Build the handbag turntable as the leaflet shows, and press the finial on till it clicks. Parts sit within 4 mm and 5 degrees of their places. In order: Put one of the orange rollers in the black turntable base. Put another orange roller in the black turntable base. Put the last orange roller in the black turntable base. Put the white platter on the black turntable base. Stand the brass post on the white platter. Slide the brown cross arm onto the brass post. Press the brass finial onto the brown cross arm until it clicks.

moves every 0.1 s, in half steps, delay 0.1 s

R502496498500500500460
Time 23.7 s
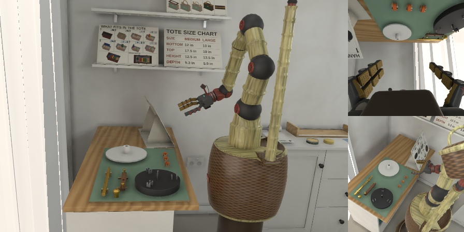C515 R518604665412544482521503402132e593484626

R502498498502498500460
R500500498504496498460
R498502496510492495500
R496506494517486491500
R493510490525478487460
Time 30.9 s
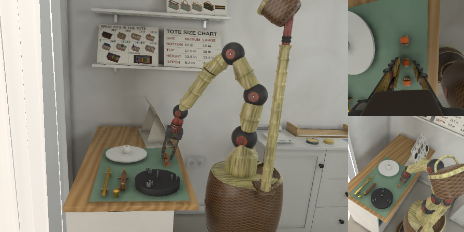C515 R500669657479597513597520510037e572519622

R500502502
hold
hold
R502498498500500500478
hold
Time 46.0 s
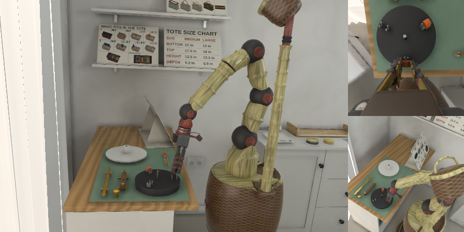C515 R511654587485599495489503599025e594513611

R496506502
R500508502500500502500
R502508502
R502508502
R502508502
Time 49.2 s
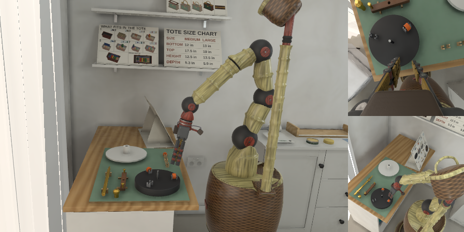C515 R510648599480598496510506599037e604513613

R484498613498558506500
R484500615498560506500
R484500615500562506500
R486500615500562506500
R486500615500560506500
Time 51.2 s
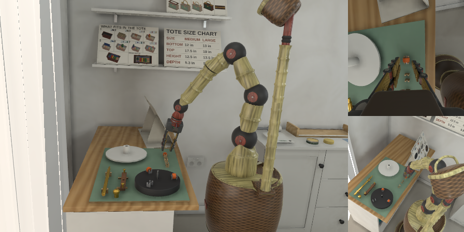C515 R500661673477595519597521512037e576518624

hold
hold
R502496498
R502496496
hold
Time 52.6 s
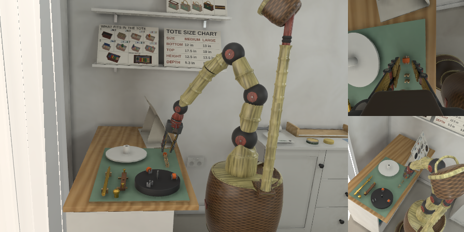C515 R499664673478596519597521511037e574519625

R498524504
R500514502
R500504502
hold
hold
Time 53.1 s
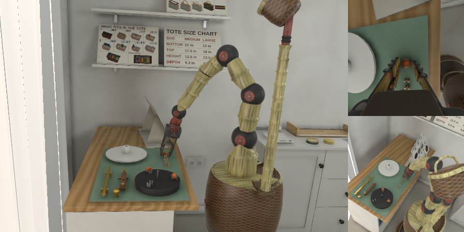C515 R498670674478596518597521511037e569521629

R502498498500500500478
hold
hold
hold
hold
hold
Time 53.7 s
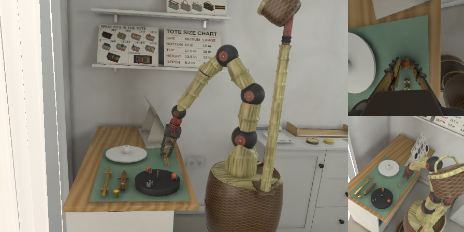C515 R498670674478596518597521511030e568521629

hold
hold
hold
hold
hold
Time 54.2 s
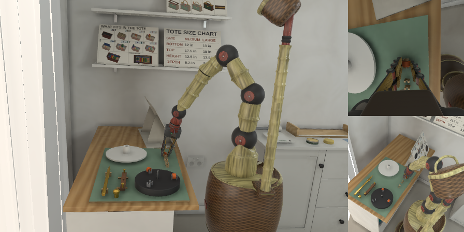C515 R498670674478596518597521511025e568521629

hold
R502482498
R502464498
R502442498
R502428498500498500500
R501422490500494500500
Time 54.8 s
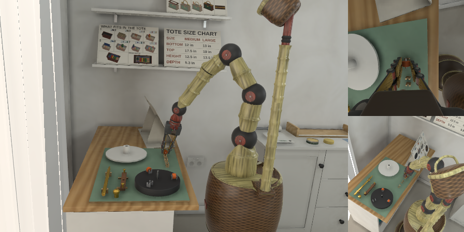C515 R498664674478596519597521511025e573519626

R499426482502488500500
R496442468504478498500
R495460454504468498500
R493476438506458498500
R492488425508450498500
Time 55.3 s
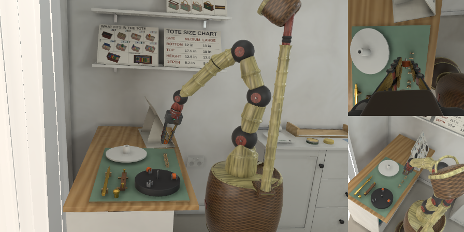C515 R497647668475595518594520527025e585514618

R491494417510442499500
R489496413508438498500
R489498409508438498500
R489498409508438500500
R491498409508436500500
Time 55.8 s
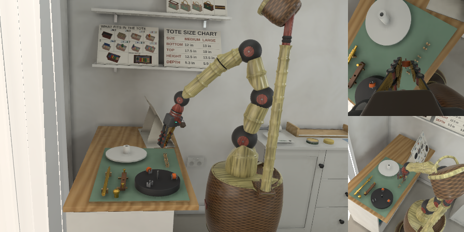C515 R494646646469594513568513572025e592514613

R491498409508436498500
R489498409508436498500
R489500411508438498500
R489498411508438498500
R491498409508436498500
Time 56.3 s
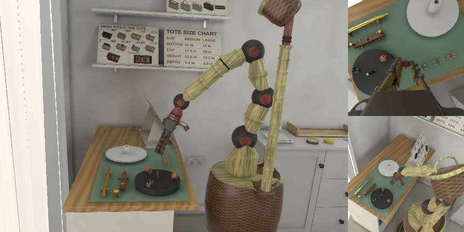C515 R490646621466594503518503598025e594514612

R491498409508436498500
R491498409508436498500
R489498411508436498500
R489498411508438498500
R491498411508438498500
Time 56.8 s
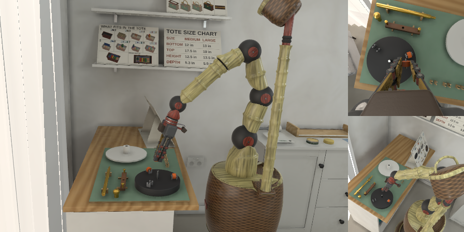C515 R487646595470595493455492589025e588514610

R491498411508438498500
R493498415508440498500
R492500423506444498500
R493506438504454498500
R495514454502466500500
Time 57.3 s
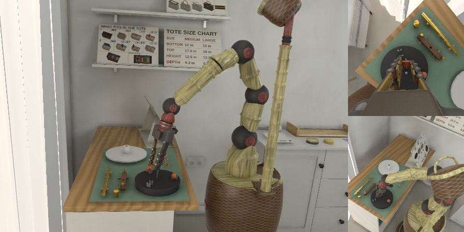C515 R484646572477597488416487553025e578515606

R498528472502478500500
R499538486500488500500
R500532496
R502516500
R504504502
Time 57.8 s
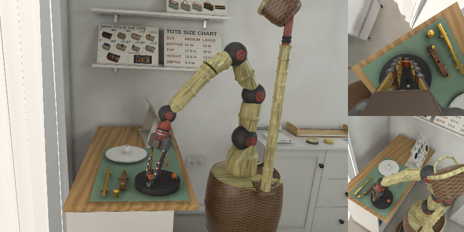C515 R483654566480597486409487540025e572517603

hold
hold
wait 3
R500496504
hold
hold
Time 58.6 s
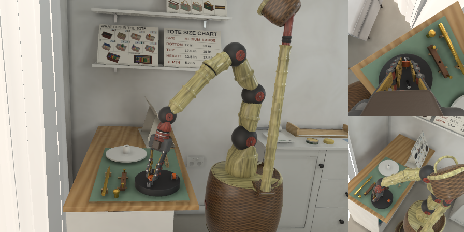C515 R484655566480597486409487540025e572518603

hold
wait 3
R500500504502498500500
R498502504
R496504504502500500500
R496506504
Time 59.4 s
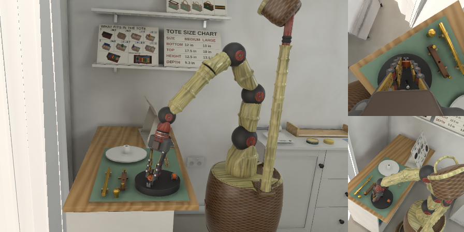C515 R483655567480597487409486539025e570518602

R500506504
R502506502
R502508502
R502510502
R502514502
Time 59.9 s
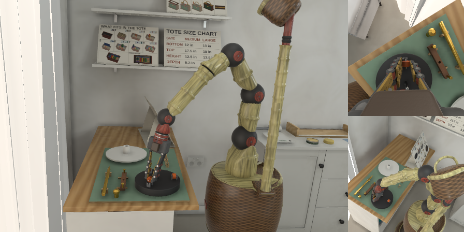C515 R482657567479597487409486539025e569519602

R500498502
R500484502
hold
hold
hold
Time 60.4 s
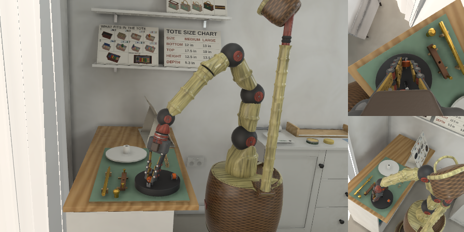C515 R482657567480597487409486539025e569518602

hold
R502492502
R502488502
hold
R502494502
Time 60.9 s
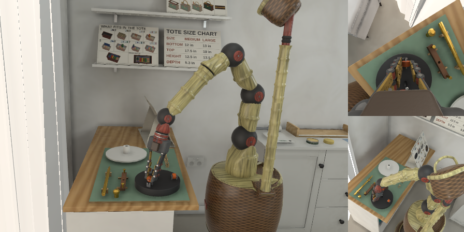C515 R482656567480597487409486539025e570518602

hold
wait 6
R502500502500502500500
R502504502
R502506502
R502506502
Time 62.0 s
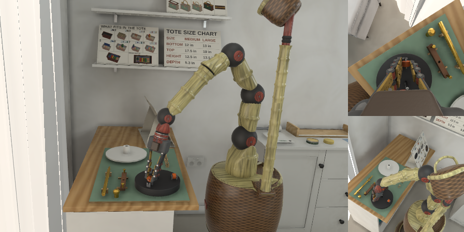C515 R482657567480597488409486540025e569519602

R502508502
R502508502
R502508502
R502508502
R502508502
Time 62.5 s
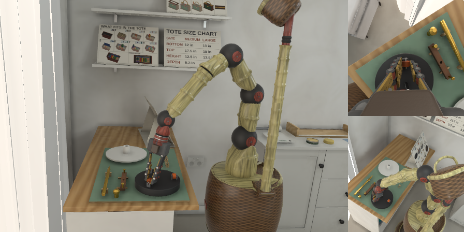C515 R482660567480597488409486540025e568519601

R502506502
R502504502
hold
hold
R502498502500500500512
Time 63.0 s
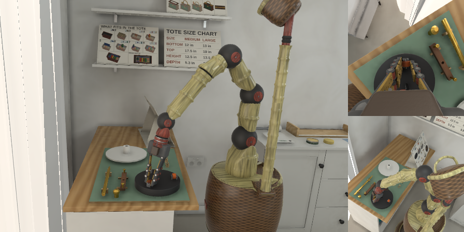C515 R482662567480597487409486540025e566520601

hold
hold
hold
hold
hold
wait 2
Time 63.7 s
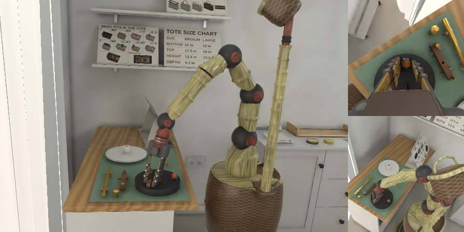C515 R482662567480597488409486540037e566520601

R504482504
R508466506
R509450511
R511444519498504500521
R502450530498510500500
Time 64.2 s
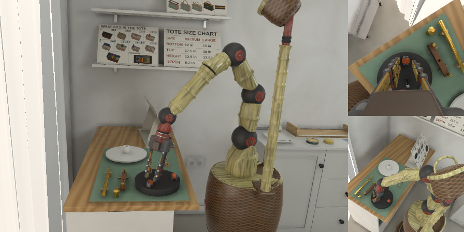C515 R484653569479597487410486541037e574517604

R492462542498516500500
R479476557498522500500
R468484574498530500500
R461490592496538500500
R456490604496544502500
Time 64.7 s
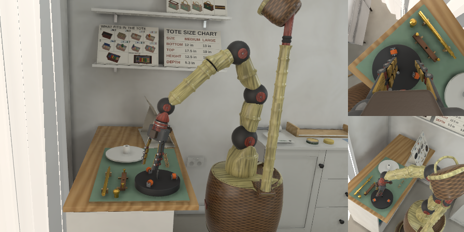C515 R478647583477597489420487558058e576516607

R454488612496548502500
R452488613496548502500
R452488613498548502500
R452490613498550502500
R452488613498550502500
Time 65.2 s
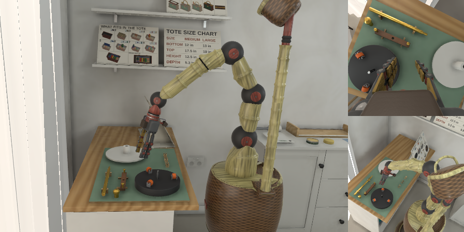C515 R465645613473596495452491587058e571517612

R452488613498548502500
R452488613498548502500
R452490613496548502500
R452490611496548504500
R452488609498548502500
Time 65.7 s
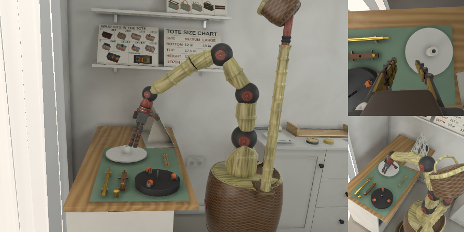C515 R452642643471596502495496600058e560519620

R456490600498544502500
R463494586498538502500
R472506565500528502500
R481516545502520502500
R491532526502512502500
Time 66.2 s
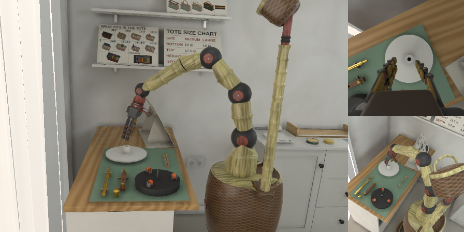C515 R441643667473596509530499595058e547526629

R495538514502506502500
R498528504
R500514500
R504504496500500500500
hold
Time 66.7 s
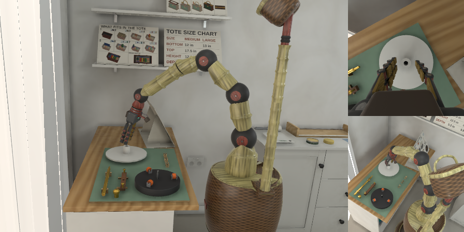C515 R441650669473596510533499594058e544528631

hold
hold
hold
hold
R502496496
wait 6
R502512498500500498500
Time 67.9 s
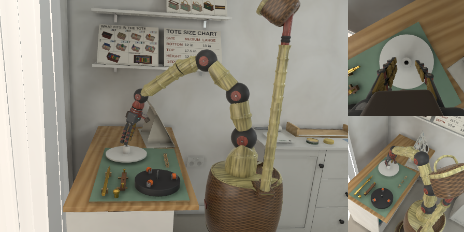C515 R441650668473596510533499594058e544528631

R502526500
R502536502
R500534502500500500500
R500536500
R500534500
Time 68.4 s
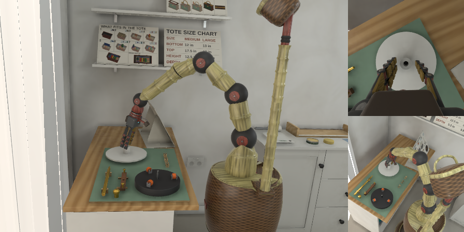C515 R441658669474596510533499594058e540531632

R500524500
R502514498
R502504498
hold
hold
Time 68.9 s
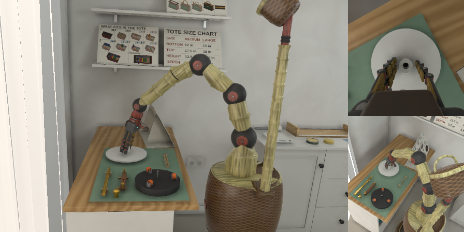C515 R440664669474596510533499594058e537534633

R502496498500500500469
hold
hold
hold
hold
hold
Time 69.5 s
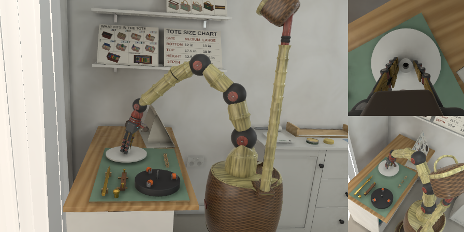C515 R440664669474596510533499594039e537534633

hold
hold
hold
hold
hold
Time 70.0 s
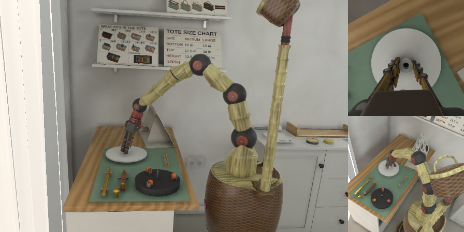C515 R440664669474596510533499594037e537534633

hold
R502482500
R502464498
R500438498
R504422494
R507418488500498500500
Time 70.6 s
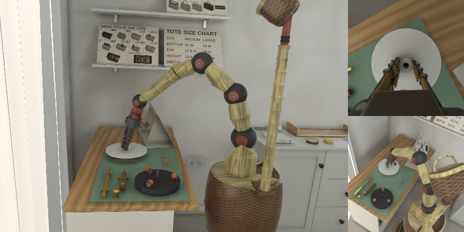C515 R440657669474596510533499594037e540531632

R511424481500496500500
R520442467500494500500
R529456454500492500500
R540474436500488500500
R546486422500484500500
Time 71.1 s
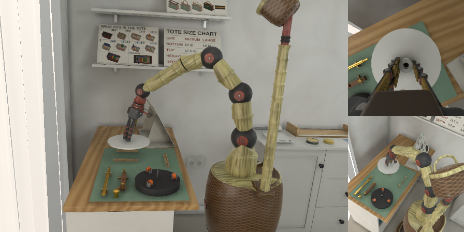C515 R446641659474596508526499596037e552523625

R553494417500484500500
R553494415500484500500
R553496413498482500500
R553496415498482498500
R555498415498482498500
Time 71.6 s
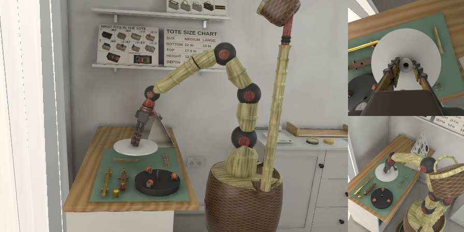C515 R460641636472596505511498599037e566518617

R553496415498482500500
R553496415498484500500
R553496417500484498500
R553496417500482498500
R553496417498482500500
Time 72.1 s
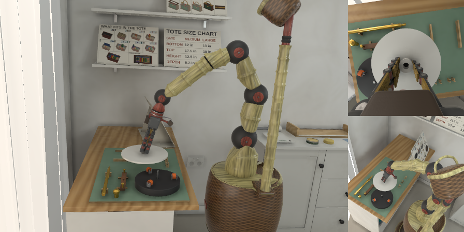C515 R472642615472596501497498600037e577515613

R555496415496482500500
R555498417498484498500
R551498419498484498500
R548500425498484498500
R539504440498486500500
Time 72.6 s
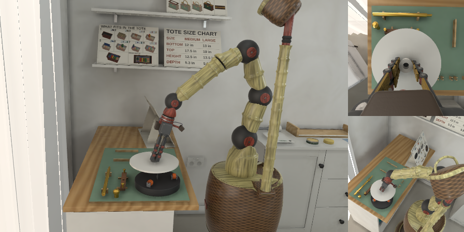C515 R487642590473596496480498598037e589514610

R528512460498490500500
R515516479
R504514494
hold
R502498502
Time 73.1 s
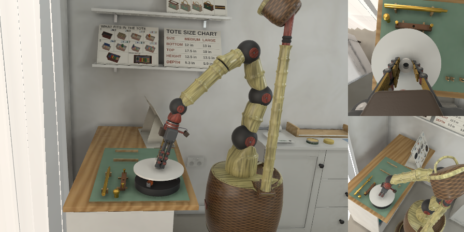C515 R491647584473596494476499597037e589514610

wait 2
R502494502
hold
R502494504
R502494506
hold
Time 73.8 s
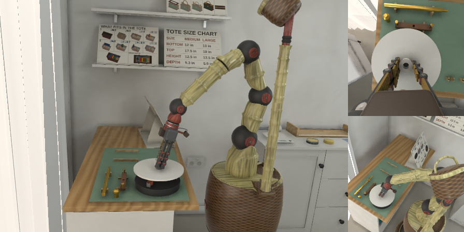C515 R491647584473596494476499597037e589514610

hold
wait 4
R500494502
R496496502
R496498500498500500500
R498502500
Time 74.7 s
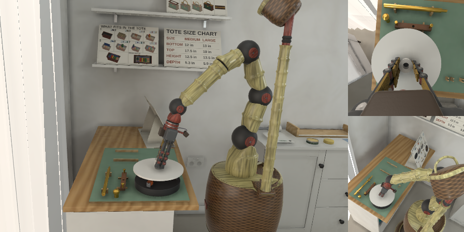C515 R490647585473596494476499597037e588515610

R502504502
R502504502
R502504502
R502504502
R502504502
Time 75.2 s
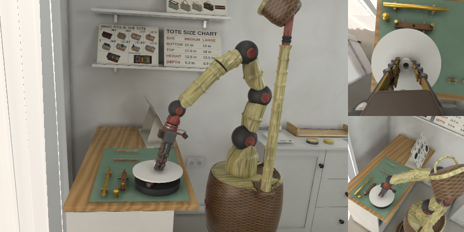C515 R490649584473596494476500597037e586515609

R502504502
R502504502
R502504502
R502502504
hold
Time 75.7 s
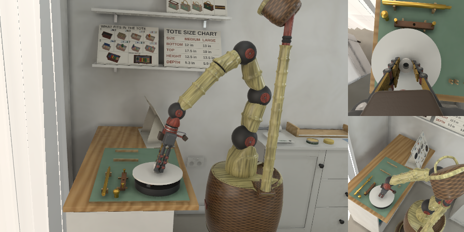C515 R490652584473596494476500597037e584515609

R502498502
hold
hold
R502496502500500500521
R502498502
